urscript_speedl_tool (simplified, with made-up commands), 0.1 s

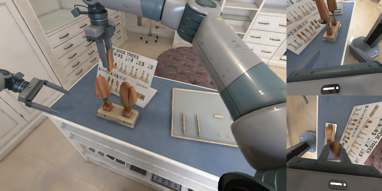R -157 339 532, 1 100 0, 36 0 93, 34. L -425 544 474, 79 62 2, 2 0 -100, 128. Base. Head -19 46. Camera 678, 0 72 69, 100 0 0

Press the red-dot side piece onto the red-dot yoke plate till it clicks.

right: speedl(in_tool([0.186, -0.099, -0.022, 0.01, 0.01, 0.06]), a=5)
right: rq_move(209)
left: speedl(in_tool([-0.002, 0.001, -0.002, 0.00, 0.00, 0.00]), a=5)
left: rq_move(0)
set_base([0.000, 0.000, 0.00])
set_head([0.00, 0.00])
